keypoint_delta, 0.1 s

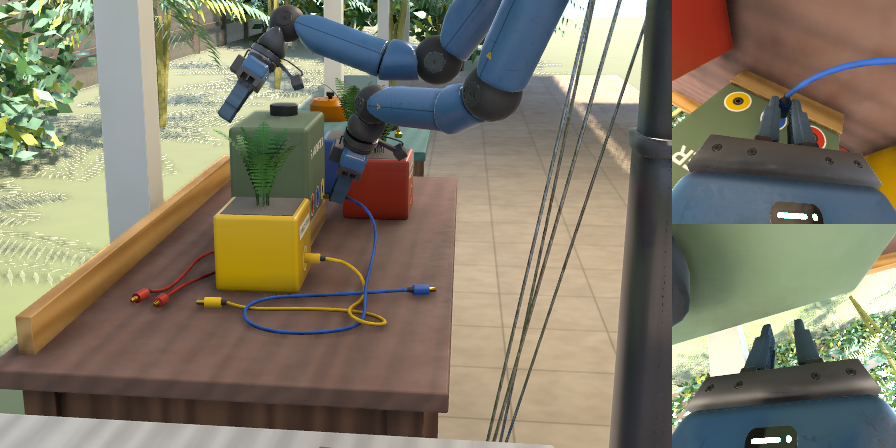R -225 284 1923, -56 79 -24, 5 -26 -96, 30. L 3 446 1895, -31 88 37, -12 35 -93, 16. Base. Camera 1361, 0 26 97, 100 1 0

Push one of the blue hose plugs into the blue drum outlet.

R504503498 L492503511503494516499505486 B500500500
